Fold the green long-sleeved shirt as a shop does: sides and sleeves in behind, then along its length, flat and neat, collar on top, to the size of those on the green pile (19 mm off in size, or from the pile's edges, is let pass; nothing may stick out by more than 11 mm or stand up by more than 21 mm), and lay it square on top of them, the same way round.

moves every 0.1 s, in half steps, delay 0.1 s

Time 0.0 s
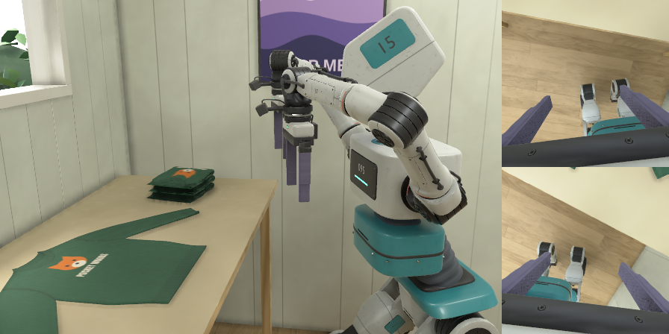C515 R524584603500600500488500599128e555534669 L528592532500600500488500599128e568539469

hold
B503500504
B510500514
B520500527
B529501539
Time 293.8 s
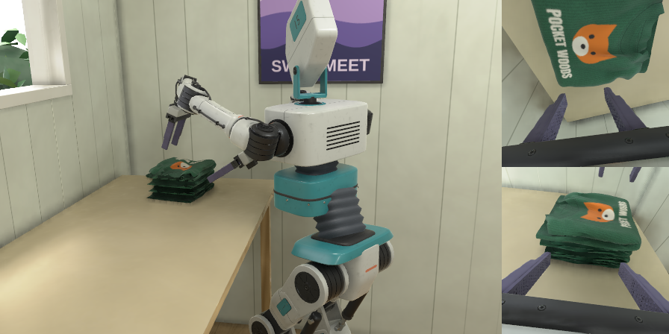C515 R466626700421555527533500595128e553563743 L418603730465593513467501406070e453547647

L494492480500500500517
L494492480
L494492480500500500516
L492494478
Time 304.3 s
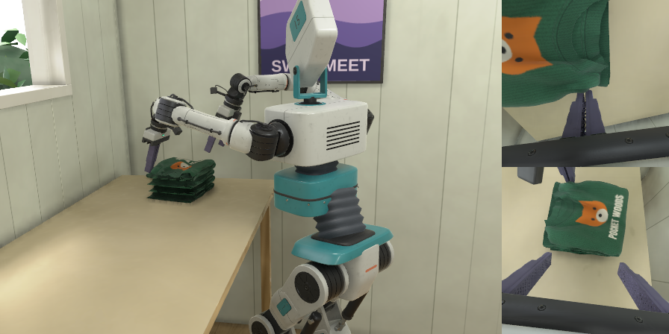C515 R465601704460591510533504594125e555544738 L400623707470595511467500406003e438554627

L509500496
L507500495
L507502497
L506500499
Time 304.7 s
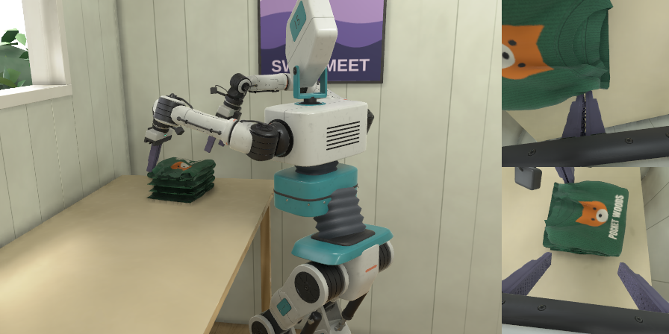C515 R465601704460591510533504594125e555544738 L402623706470595511467500406003e438553625

hold
hold
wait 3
L498500500
L494500501
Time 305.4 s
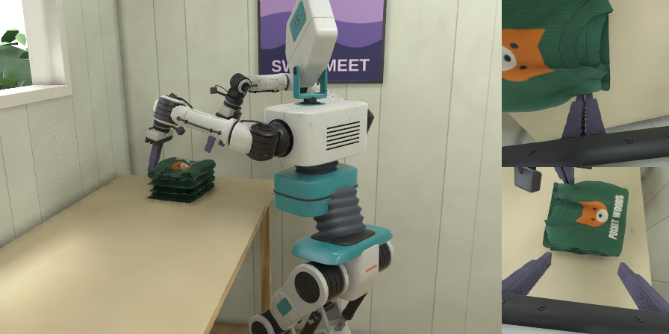C515 R465601704460591510533504594125e555544738 L403623706470595511467500406003e438553625

L489500504
L485500505
L482498506
L480498506
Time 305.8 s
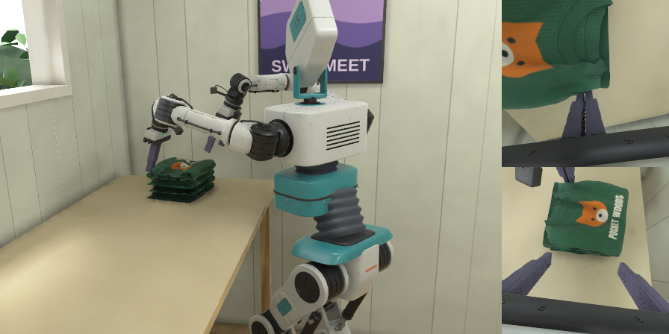C515 R465601704460591510533504594125e555544738 L401623707470595511467500406003e438554626

L480498506
L484496507
L489496506
L491494504500500502516
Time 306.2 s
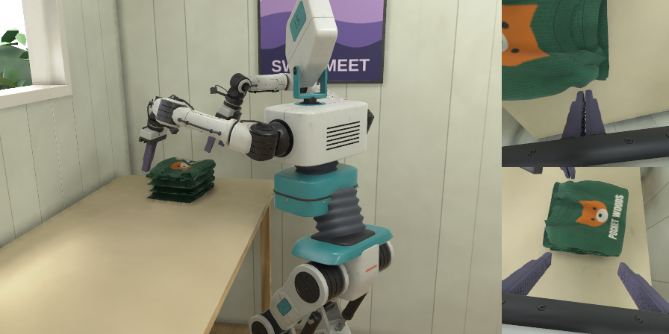C515 R465601704460591510533503594125e555544738 L396622708470595511467500406003e439555629

L495488503
L500480502500500502531
L500472502
L500464502502500500540
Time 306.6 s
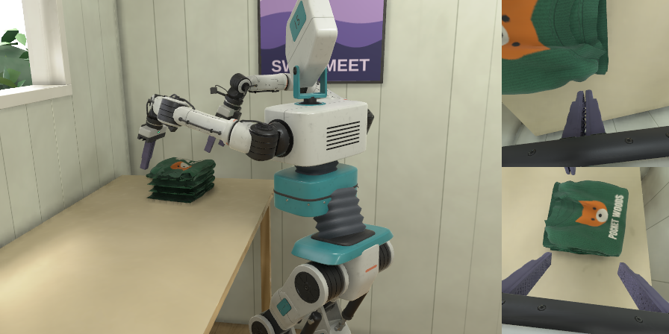C515 R465601704460591510533503594125e555544738 L395619709469595510467500406006e439554630

L500462502502500500522
L500464500500500502519
L503468503500500502500e509480504
L505470503502498502515
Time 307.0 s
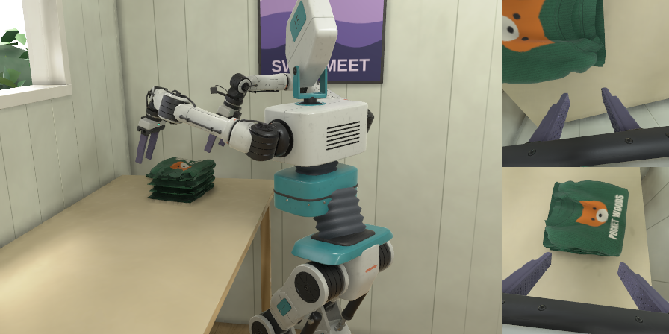C515 R465601704460591510533503594125e555544738 L395611709468594511467500406066e440551630

L510472502
L516474501500500502516
L522474503
L526476504500500502515
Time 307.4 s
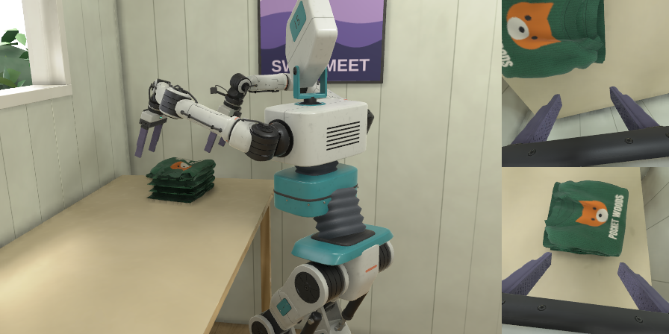C515 R465601704460591510533504594125e555544738 L398605709467594511468500405097e442547630

L528476502
L531478500502500500516
L534478503502500500500
L534480503500500502500
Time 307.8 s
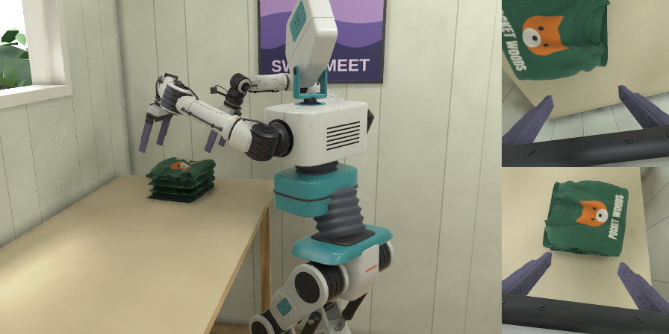C515 R465601704460591510533504594125e555544738 L403600710466593512468500405122e443544629

L522488503
hold
hold
hold
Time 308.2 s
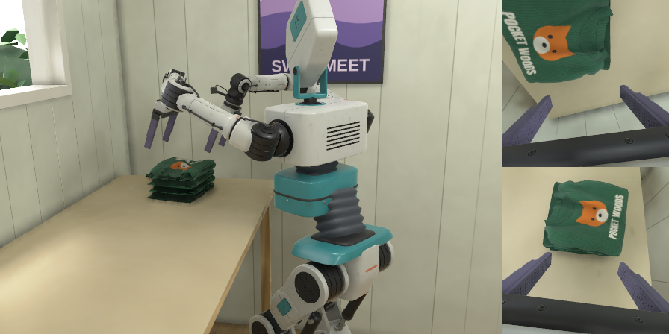C515 R465601704460591510533504594125e555544738 L409597711465593512467500405128e443542629

R510494500498502498500 L510496472500502498500e491488467
R521488498499504496500 L520490443498504498500e483482437
R525486497499502494500 L525486432499504496500e482486431
R525488497499502494500 L524488436e486492433
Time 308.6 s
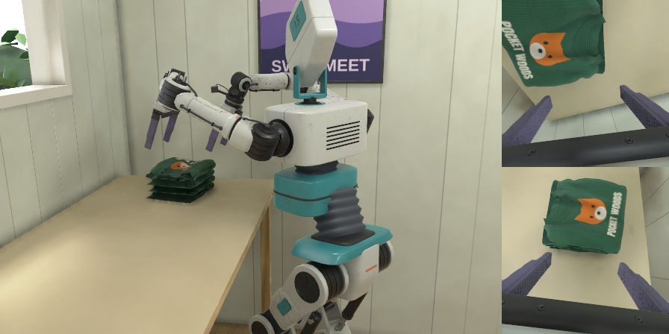C515 R467599704462592510534504594125e556542738 L411596704465593512466500406128e442540622

R525488499499504494500 L522488437499502496500e489494436
R525486499499504494500 L524488434497504495500e491498439
R525486499497504493500 L524488434497504495500e493500437
R525486499497504493500 L524488436497504495500e497500440
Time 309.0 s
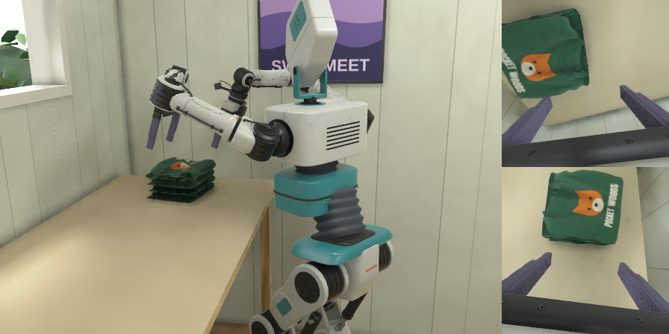C515 R473596704467594511537502593125e558540738 L416593690468594513464500407128e439539607

R525486499499502494500 L524488436497502495500e498502442
R525486499499502494500 L524488436497502495500e498506442
R525486499497504493500 L524488436497504495500e500508443
R525488497497504493500 L522490435e502510443
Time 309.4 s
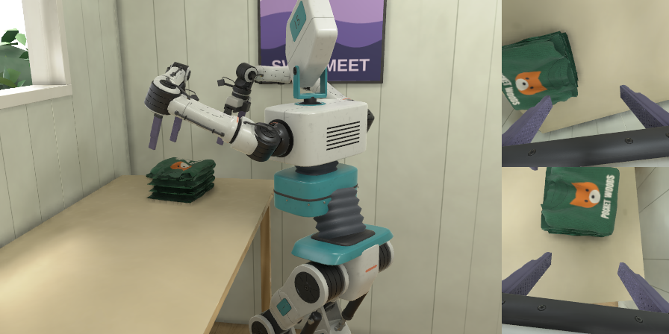C515 R478593704471595510539502592125e560538739 L422590675471595512461500408128e438539593

R525488499499502494500 L522488435499502496500e504512444
R525486499499502494503 L524488436497504495500
R525486499499504494500 L524488436497504495500
R523486499497504493500 L524488436497504495500
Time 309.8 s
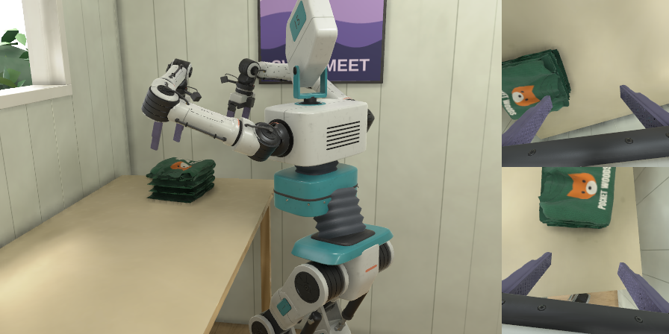C515 R484590703476597510541501591125e562537739 L427587661474596512459500409128e439542580

R523486499497504493500 L522488435
R523488499499502494500 L523490440497502497500
R515494499 L514494464
L504498489498500498500
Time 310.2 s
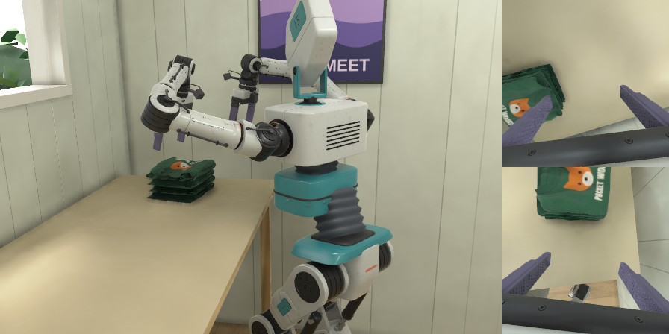C515 R489587703481598509543500590128e563535739 L432585647476596512456500410128e441548569

R500500502
hold
hold
hold
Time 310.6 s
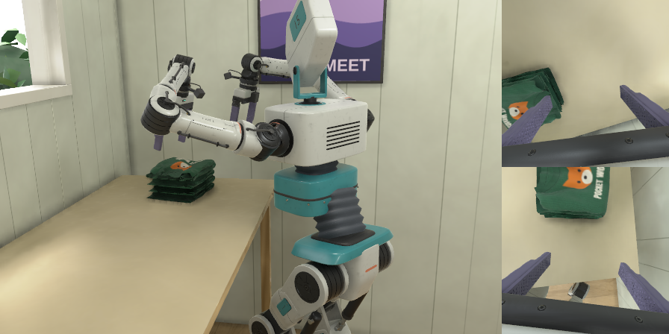C515 R490587703481598509543500590128e564535739 L433585645477597512456500410128e441548568

hold
hold
hold
hold
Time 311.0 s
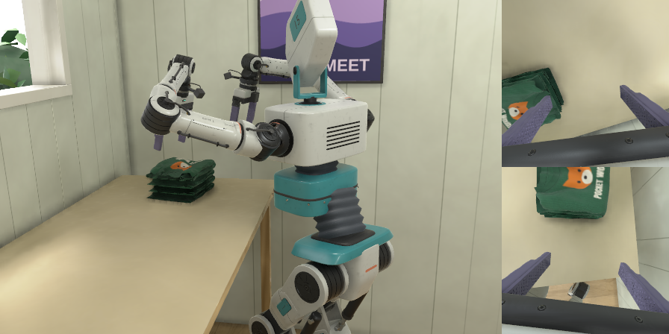C515 R490587703481598509543500590128e564535739 L433585645477597511456500410128e441548569

hold
hold
hold
hold
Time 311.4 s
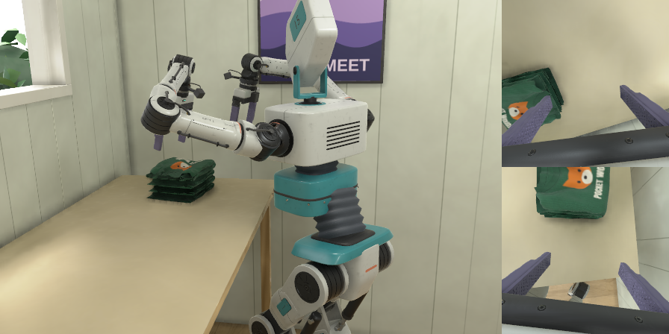C515 R490587703481598509543500590128e564535739 L433585645477597511456500410128e441548569

done
